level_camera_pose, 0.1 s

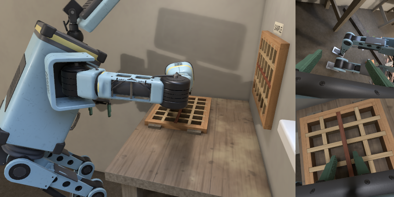R 166 450 1076, 16 87 47, 95 -1 -31, 40. L -288 571 1165, 13 71 -69, -74 -39 -54, 110. Camera 1300, -1 38 92, 100 2 0
R542613519516587547595499469040 L428643541513571431426461446110

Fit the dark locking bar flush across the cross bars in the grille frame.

R537604512516587547595500469040
